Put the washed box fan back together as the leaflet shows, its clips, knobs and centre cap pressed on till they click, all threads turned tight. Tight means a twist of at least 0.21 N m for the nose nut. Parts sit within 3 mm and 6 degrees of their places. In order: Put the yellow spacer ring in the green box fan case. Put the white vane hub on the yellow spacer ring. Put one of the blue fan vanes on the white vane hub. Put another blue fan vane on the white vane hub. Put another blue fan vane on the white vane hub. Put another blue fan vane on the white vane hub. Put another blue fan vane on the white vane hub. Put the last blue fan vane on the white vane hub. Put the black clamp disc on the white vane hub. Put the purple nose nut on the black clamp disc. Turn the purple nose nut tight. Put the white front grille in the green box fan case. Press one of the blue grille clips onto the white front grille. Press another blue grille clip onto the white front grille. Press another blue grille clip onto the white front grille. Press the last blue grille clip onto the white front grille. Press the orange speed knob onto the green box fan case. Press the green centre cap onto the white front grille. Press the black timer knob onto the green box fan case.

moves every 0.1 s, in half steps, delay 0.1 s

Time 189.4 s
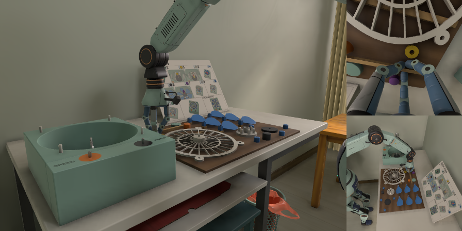C513 R484559449500600500408500462010t500494647i509505648m480511646e539446405

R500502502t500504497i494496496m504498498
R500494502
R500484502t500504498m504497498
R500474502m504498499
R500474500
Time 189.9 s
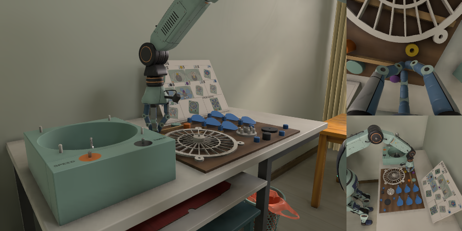C513 R484557449500600501408500462005t500496646i507505647m484509645e540444405

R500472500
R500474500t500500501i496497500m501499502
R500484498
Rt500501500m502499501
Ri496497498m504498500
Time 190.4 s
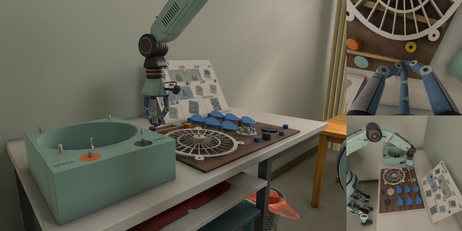C513 R484551449500600501408500462005t500494648i507505649m485508647e541440404

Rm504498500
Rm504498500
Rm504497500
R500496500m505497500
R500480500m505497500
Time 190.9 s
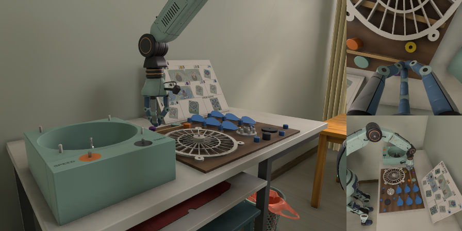C513 R484551449500600501408500462000t500494648i507505648m491505647e541440404

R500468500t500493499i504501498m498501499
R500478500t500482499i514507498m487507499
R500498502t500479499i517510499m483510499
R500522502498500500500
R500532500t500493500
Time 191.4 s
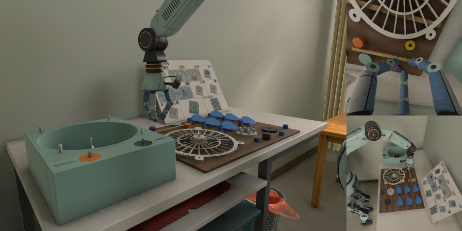C513 R484549449500600500408500462035t500474647i522513647m478513646e542439404

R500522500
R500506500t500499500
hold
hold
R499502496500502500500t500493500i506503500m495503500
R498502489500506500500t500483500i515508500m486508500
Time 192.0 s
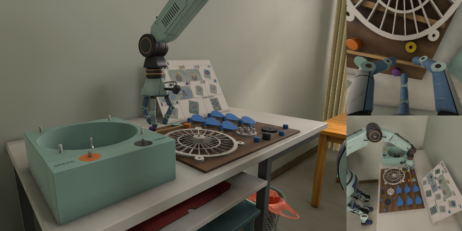C513 R484551449500600500407500462042t500471647i525515647m474515646e541441404

R496502487500506500500
R498500489500506500500
R498500489500506500500
R498502489502506500500
R498502489500506500500
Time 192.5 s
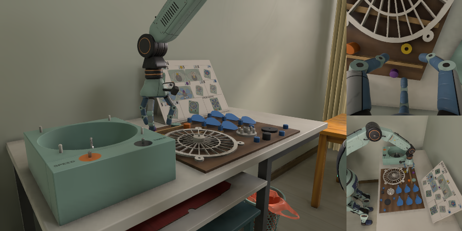C513 R483552446500600500405500467074t500455647i539522647m461522646e540439403

R496502487500506500500
R496502487500506500500
R498502489500506500500
R498502489500506500500
R498504489500506500500
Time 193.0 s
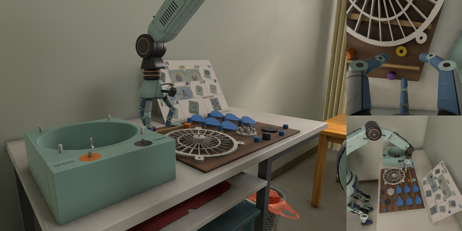C513 R482552443500600500404500473074t500454647i539522647m461522646e540439401

R499508492500506500500
R499514496
R498518498
R500520500
R500520500
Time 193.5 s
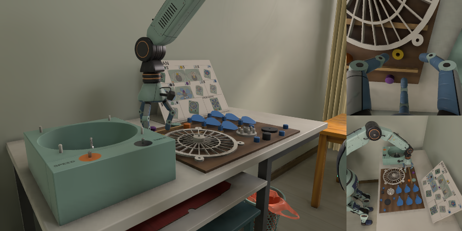C513 R482556441500600500403500476074t500454647i539522647m461522646e539441401

R500520500
hold
R500504500
R495500495
R489500492
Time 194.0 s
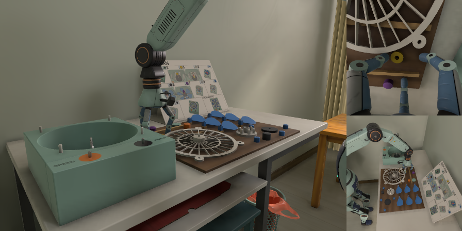C513 R482559441500600500403500476074t500454647i539522647m461522646e538443402

R486500489
R486500489
R486500489
R488500490
R488500490
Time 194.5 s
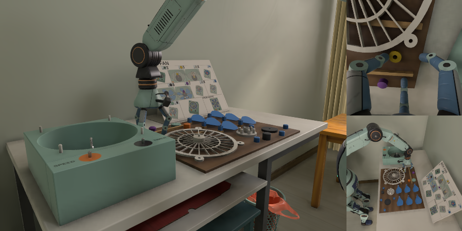C513 R478559438500600500403500476075t500454647i539522647m461522646e536444400

R486500489
R486500489
R486500489
R486500489
R488500490
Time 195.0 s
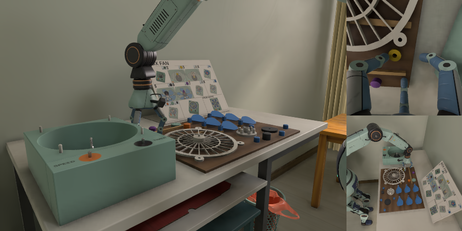C513 R474559435500600500403500476075t500454647i539522647m461522646e534445398

hold
R498498498
R500486500
R502474500
R504472501
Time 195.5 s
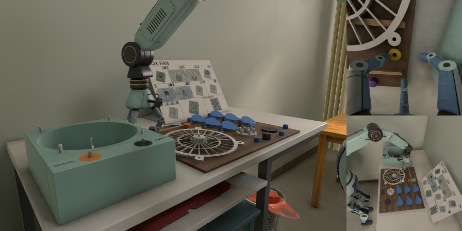C513 R473557434500600500403500476075t500454647i539522647m461522646e535443397

R504474501500498500500t500506500i495497500m505497500
R506484501500494500500t500512500i489494500m510494500
R508494499500494500500t500512500i489494500m510494500
R506498499500494500500t500513500i489494500m510494500
R506498499500492500500t500505500i496498500m504498500
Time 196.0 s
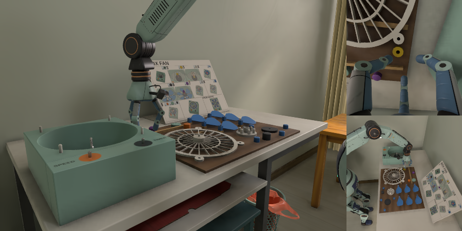C513 R475552434500600500404500473052t500466647i529517647m470517646e536440397

R508500499500492500500t500509497i488493496m511494497
R510500500500492500500t500504500i495497500m504498500
R508498499500494500500m503498501
R508498499500494498500t500507498i491495497m509495497
R508498499500492498500t500519491i476486486m524487487
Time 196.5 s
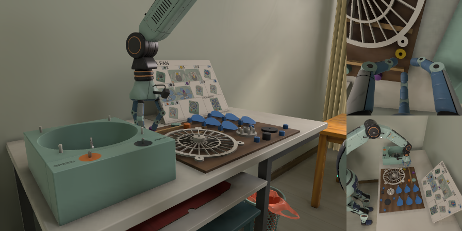C513 R477552434500600501406500466033t500475646i521512647m478513646e537438397

R508498499500492500500t500498501i503502501m499501501
R508498499500494500500
R508500499498494500500
R508500499498492500500m494503502
R506500499500492500500t500499500
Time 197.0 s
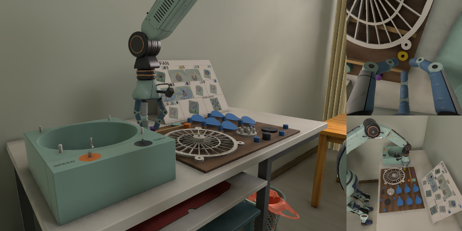C513 R479552434500600500409500460032t500475647i521512647m480512646e538436397

R504500499
R502500498
hold
hold
R502514500500492500500t500498500i502501500m498501500
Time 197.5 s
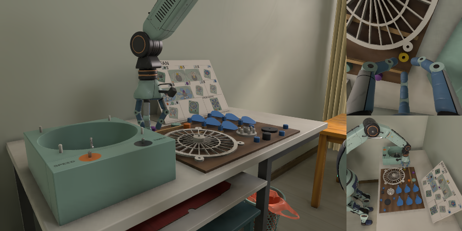C513 R480552434500600500410500457034t500475647i522513647m478512647e538436397

R502528498500484500500
R502530498500486500500
R502526500500490500500
R502522500
R500518500
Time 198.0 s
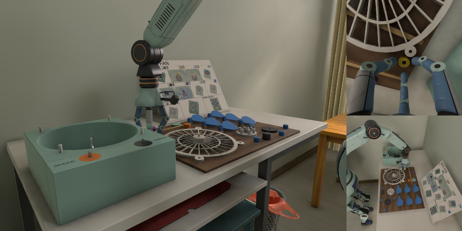C513 R480559434500600500415500448038t500473647i524514647m477513647e537440398

R498510500
hold
Rt500505500i495498500m504498500
hold
Rt500505500i495498500m505498500
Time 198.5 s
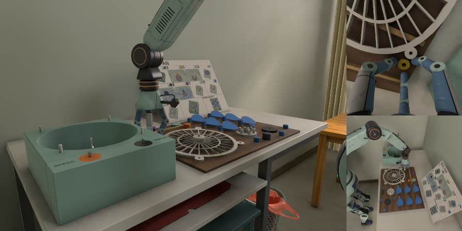C513 R480560433500600500415500448033t500477647i523513647m479512647e537441398

Rt500505500i494497500m504498500
Rt500505500m504498500
Rt500505500i493496499m504497500
Rt500505500i492496499m504497500
Rt500505500i495497499m504497500
